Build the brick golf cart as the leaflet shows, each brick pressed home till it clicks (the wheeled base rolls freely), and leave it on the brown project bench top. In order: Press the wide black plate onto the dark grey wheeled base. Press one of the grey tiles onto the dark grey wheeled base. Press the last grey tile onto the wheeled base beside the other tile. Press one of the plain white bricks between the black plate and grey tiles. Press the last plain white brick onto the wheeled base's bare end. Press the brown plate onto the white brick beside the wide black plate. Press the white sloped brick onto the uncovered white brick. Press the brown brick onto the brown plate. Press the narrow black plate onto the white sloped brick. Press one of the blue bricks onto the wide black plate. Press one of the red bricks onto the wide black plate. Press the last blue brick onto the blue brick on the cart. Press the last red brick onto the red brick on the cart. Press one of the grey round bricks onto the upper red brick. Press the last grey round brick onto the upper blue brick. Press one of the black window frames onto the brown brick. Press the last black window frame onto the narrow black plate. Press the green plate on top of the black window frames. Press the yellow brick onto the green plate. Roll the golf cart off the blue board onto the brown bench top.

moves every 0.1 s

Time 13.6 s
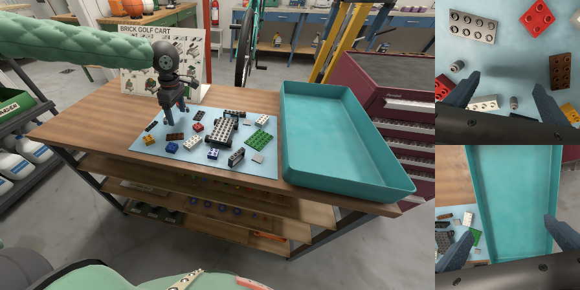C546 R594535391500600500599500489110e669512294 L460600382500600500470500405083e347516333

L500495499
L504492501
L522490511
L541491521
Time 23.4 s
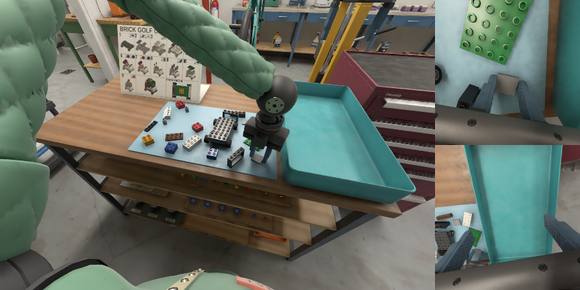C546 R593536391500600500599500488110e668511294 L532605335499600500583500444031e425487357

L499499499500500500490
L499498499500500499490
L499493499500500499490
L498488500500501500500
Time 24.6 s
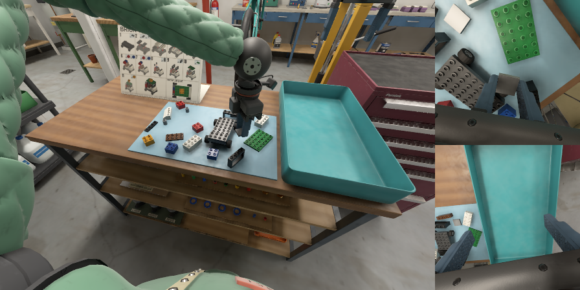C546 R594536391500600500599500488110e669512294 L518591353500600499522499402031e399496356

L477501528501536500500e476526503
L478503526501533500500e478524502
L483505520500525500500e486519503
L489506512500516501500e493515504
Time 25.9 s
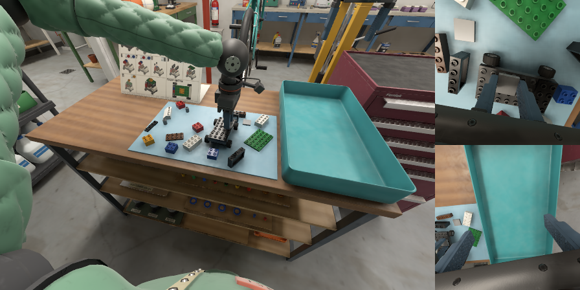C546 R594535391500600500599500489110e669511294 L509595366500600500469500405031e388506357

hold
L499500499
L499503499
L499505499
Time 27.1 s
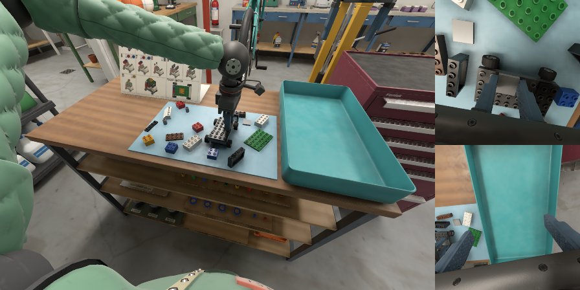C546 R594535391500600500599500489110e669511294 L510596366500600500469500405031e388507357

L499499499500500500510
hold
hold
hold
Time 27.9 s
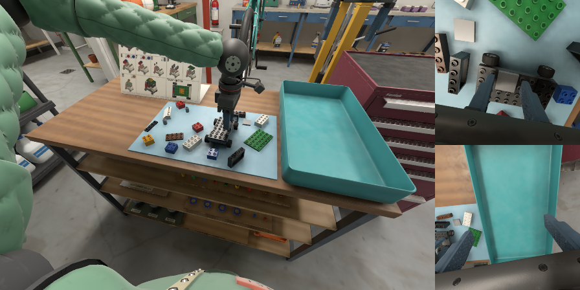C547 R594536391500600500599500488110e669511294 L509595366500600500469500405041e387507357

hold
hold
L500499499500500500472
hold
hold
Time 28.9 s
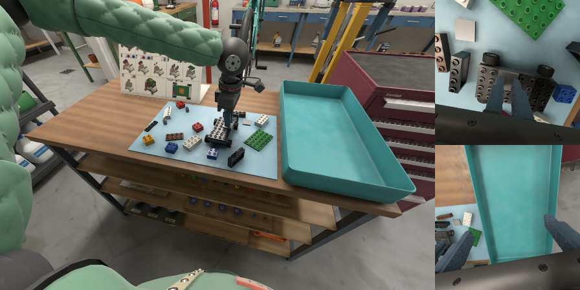C546 R594535391500600500599500489110e669511294 L509594366500600500469500405013e387506357

L499506499
L499508499
L499507499
L499504499
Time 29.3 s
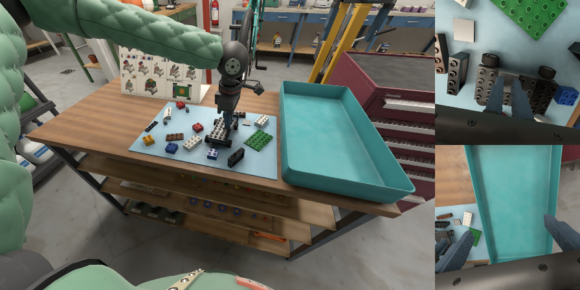C546 R594536391500600500599500488110e669512294 L509596366500600500469500405013e388507357

L499501499
L499500499
hold
hold
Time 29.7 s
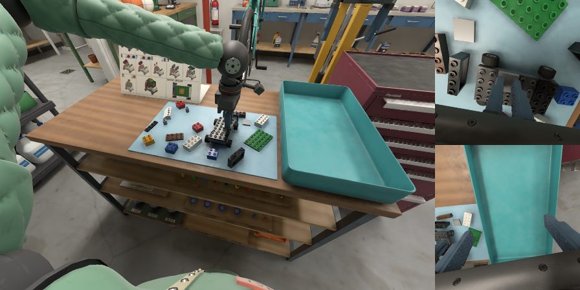C546 R594536391500600500599500488110e669512294 L509596366500600500469500405013e388507357

hold
hold
hold
hold
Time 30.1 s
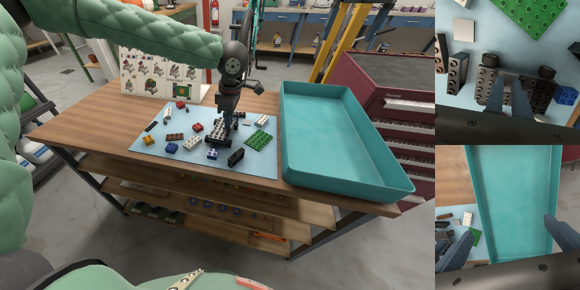C546 R594536391500600500599500489110e669512294 L509596366500600500469500405013e388507357

L499494499
L500489500
L505487504500499500500
L513489509500498500529e518498506
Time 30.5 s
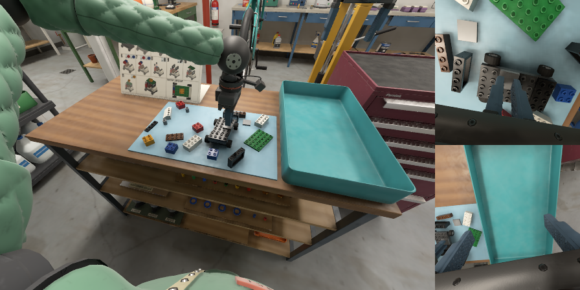C546 R594536391500600500599500489110e669512294 L510593366500600500469500405013e388506357

L524492517500497500500e528498510
L532495523500496500500e536502514
L535499525500496500500e538506516
L532503523501496500500e536509515
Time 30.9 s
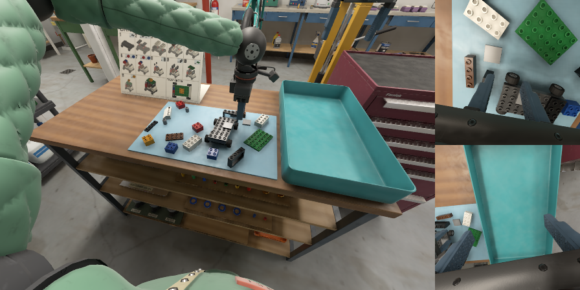C546 R594536391500600500599500488110e669511294 L523591376499600499474499403042e401504361

L523514517501497499500e529512513
L514522510e521517512
L506516504
hold
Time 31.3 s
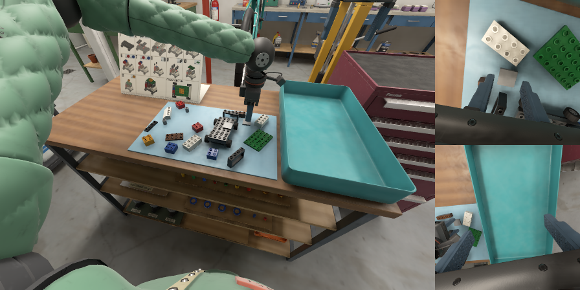C547 R593535390500600500599500489110e668511293 L530598381500600500477500403042e409508365

hold
hold
L498508498500499500500
L498516498
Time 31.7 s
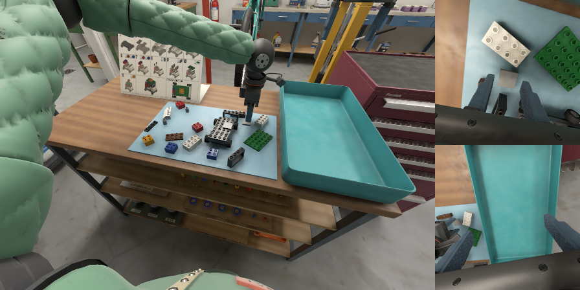C546 R593535390500600500599500489110e668511294 L530599381500600500477500403042e409509365

L498516498
L499509499
L499503499
hold
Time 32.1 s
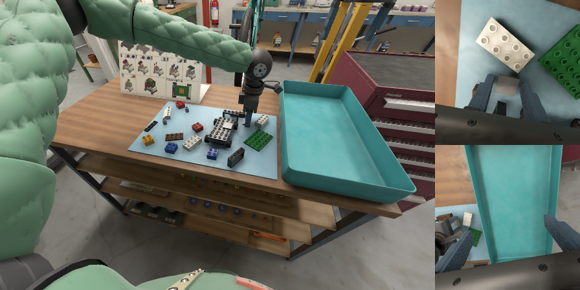C547 R593536390500600500599500489110e668511293 L530605380500600500478500403042e410512366

hold
L499498499500500500460
L499499499500500500460
L500499499500500500460
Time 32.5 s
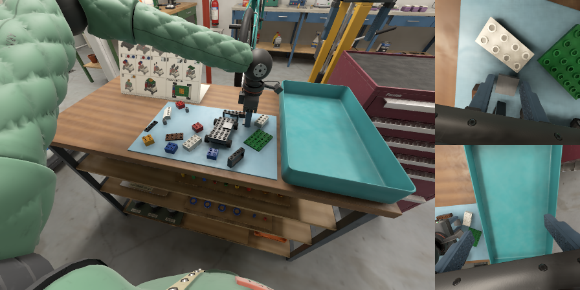C547 R593535390500600500599500489110e668511294 L530605381500600500478500403031e410512366

L499499499500500500469
L499497499
L499489499e503497500
L499479499
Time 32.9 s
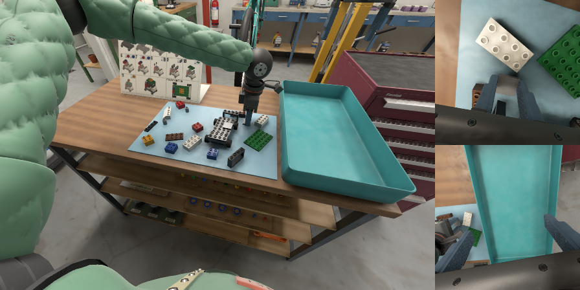C547 R593536390500600500599500489110e668511293 L530603380500600500478500403031e410511366

L499471499
L498469498
L490476495500501500500e493493495
L480485491500502500500e484496494
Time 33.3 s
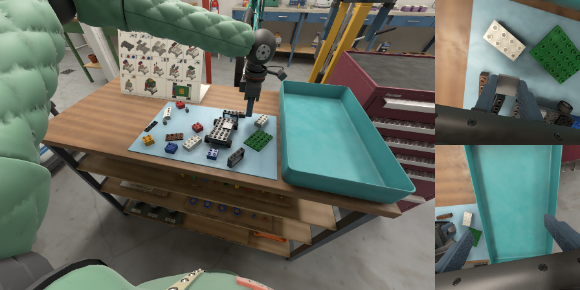C547 R593536390500600500599500488110e668511294 L528592380500600500477500403031e407505363

L466491485500503500500e470500491
L456493480500504500500e461502488
L454498478500504500500e459505487
L457502480500504500500e463507487
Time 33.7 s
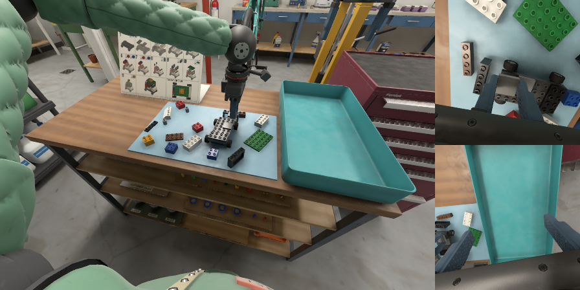C547 R593536390500600500599500489110e669511294 L512590372500600500472501404031e390504357

L468506485
L480508490499502501500
L491509495
L496507498
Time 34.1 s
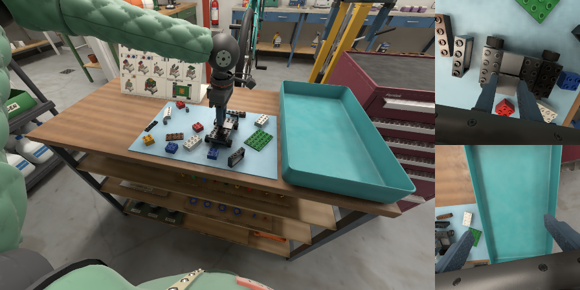C546 R594536391500600500599500488110e669512294 L503593368500600500469500405031e382507354

hold
L499500499
L499499499
hold
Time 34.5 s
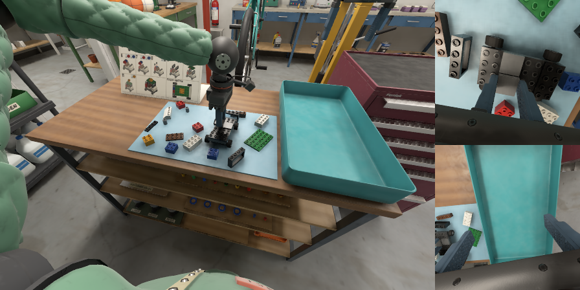C546 R594535390500600500599500489110e669511294 L502594368499600500469499405031e381507354

hold
L500499499
L501500499
hold
L499500499
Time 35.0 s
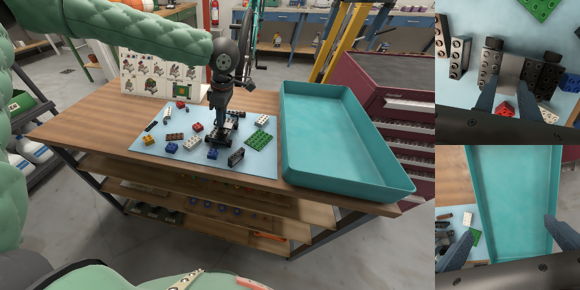C546 R594536391500600500599500488110e669512294 L503595368499600500469499405031e382507354

L499503498
L499507498
L499508499
hold
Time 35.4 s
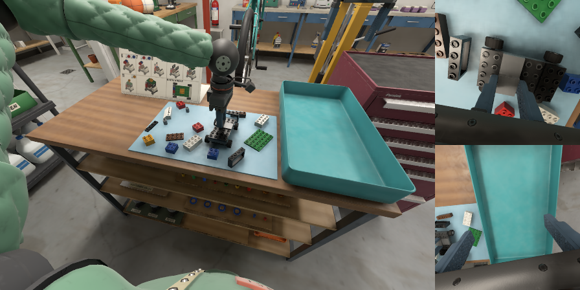C546 R594535391500600500599500489110e669512294 L503595368500600500469500405031e382508355

L499506499500500500500
L499504499
L499503499
hold
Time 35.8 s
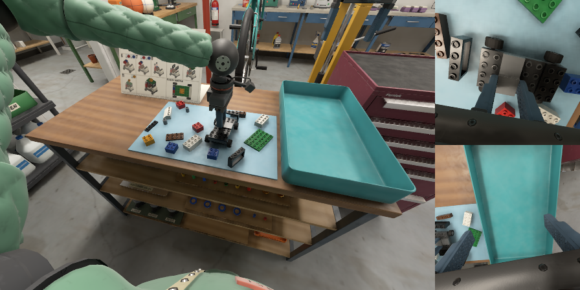C546 R594536391500600500599500488110e669512294 L503595368500600500469500405031e381508355

L499503498
hold
hold
hold
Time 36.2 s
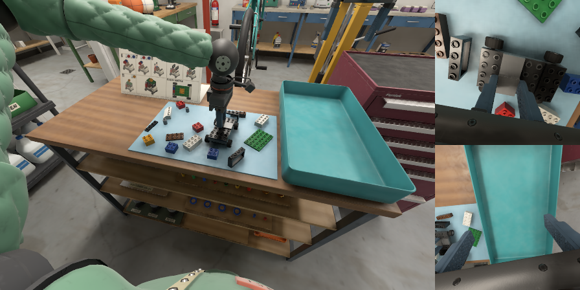C546 R594535391500600500599500489110e669512294 L503595368500600500469500405031e381508355

L499499498
L499496498e503499501
L500496499
L500497500500499500500
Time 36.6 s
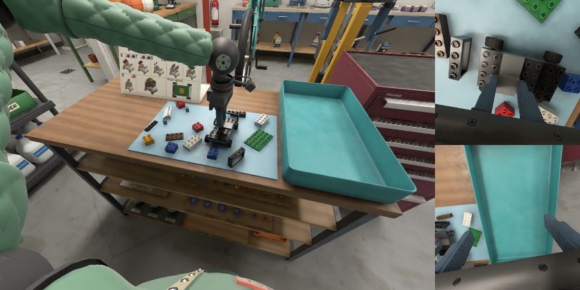C547 R594535391500600500599500488110e669511294 L503595368500600500469500405031e382507354

hold
L499500499
L499504499
L499507499
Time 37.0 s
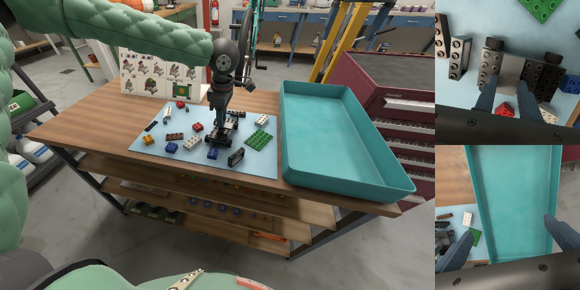C546 R594535391500600500599500489110e669511294 L503595368500600500470500405031e382507354

L499507499
L499508499
L499506499
L499504499
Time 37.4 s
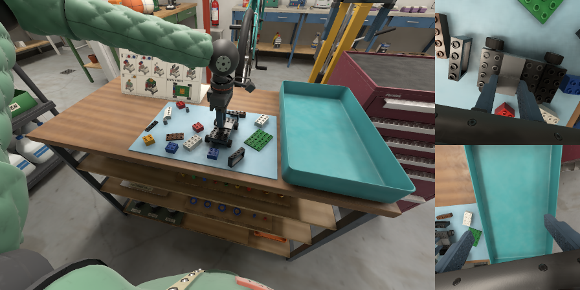C546 R594535391500600500599500488110e669512294 L503596369500600500470500405031e382508355

L499503499
hold
hold
L498499498
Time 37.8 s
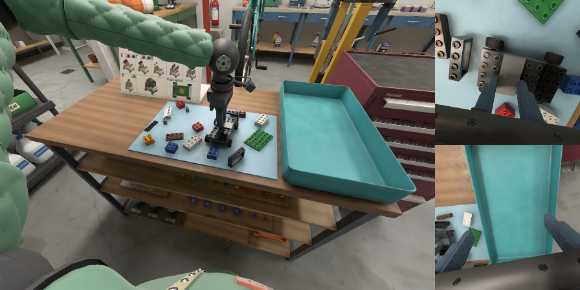C546 R594535391500600500599500489110e669512294 L503595368500600500470500405031e382508355

L499495498500500499500
L499495500499500496500
L498497500499501494500
L498499500499501495500e492508500
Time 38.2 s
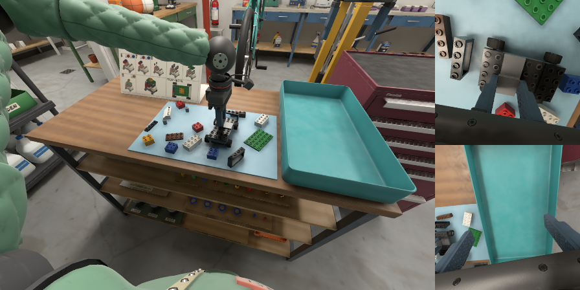C546 R594535391500600500599500488110e669511294 L503594368503600499469500405031e378510354

L499500499
L500503499
L500507499
L499507499
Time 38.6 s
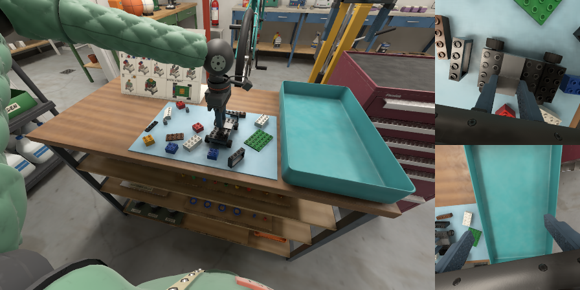C546 R594536391500600500599500488110e669512294 L503596368506600498469500405031e378510354

hold
L498505499
L499503500
hold
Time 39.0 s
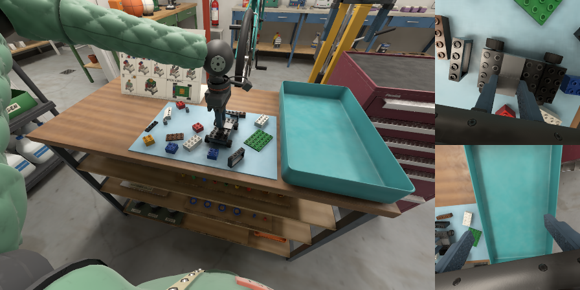C546 R594536391500600500599500488110e669512294 L503596369506600499469500405031e378511354

L498502499
L498502498
hold
hold
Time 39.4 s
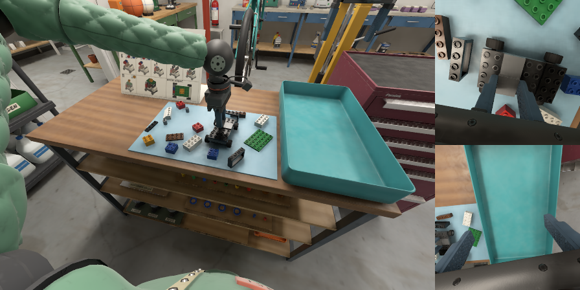C546 R594536391500600500599500489110e669512294 L503596369506600498469500405031e378511354

hold
hold
L499498499
L499495499
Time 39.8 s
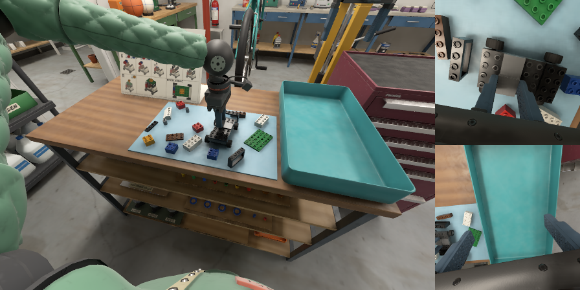C546 R594536391500600500599500489110e669512294 L503596369506600498469500405031e378511354

L499495498500499501500
L499497498500499502500
L500499498500499502500
L499500499
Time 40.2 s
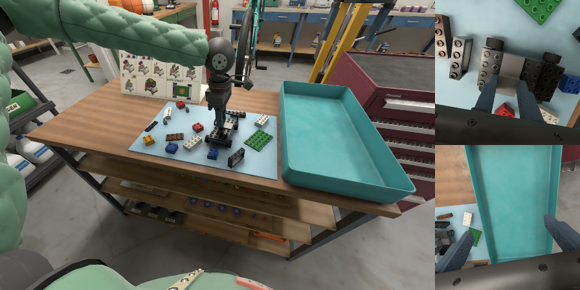C546 R594536391500600500599500488110e669512294 L503595368504600498470500405031e379510354

L499504499
L499507499
L499506499
L499507499e503503503
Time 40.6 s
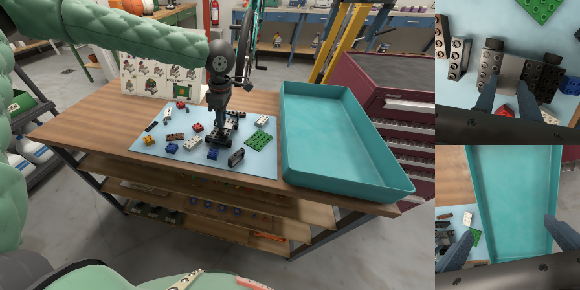C546 R594536391500600500599500489110e669512294 L503596368504600498470500405031e379511355

L499505499
L499503499
hold
hold
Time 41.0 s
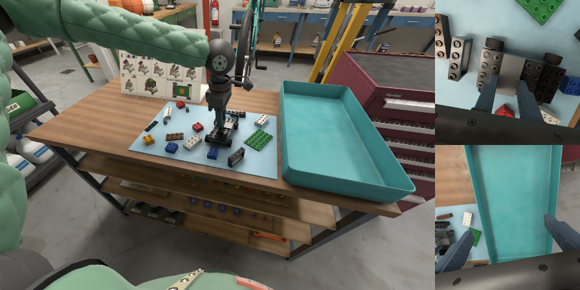C546 R594536391500600500599500488110e669512294 L503596369504600498470500405031e379509354

hold
hold
hold
hold
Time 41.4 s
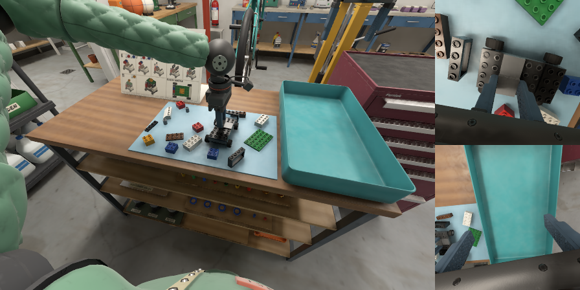C546 R594535391500600500599500489110e669512294 L503596368504600498470500405031e379509354

hold
L499499499
L499495499
L499495499500500499500
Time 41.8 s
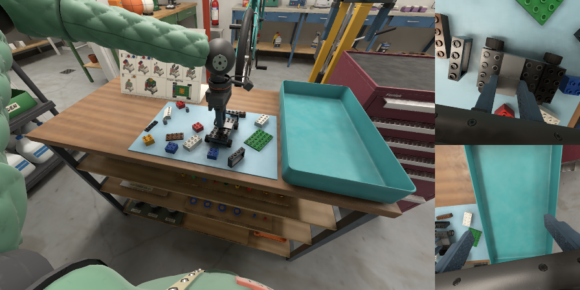C546 R594536391500600500599500488110e669512294 L503595368504600498470499405031e379509354

L499497499500500498500
hold
L499500499
L499504499
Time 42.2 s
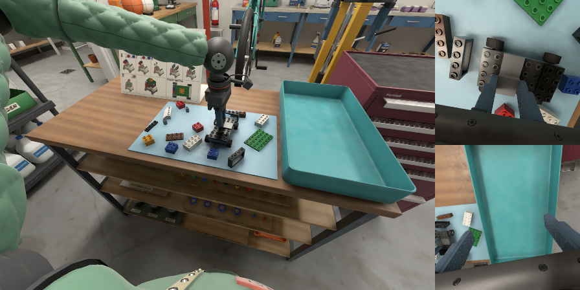C546 R594535391500600500599500489110e669511294 L503595368506600498470500405031e378510354

L499507499
L499506499
L499507499
L499505500
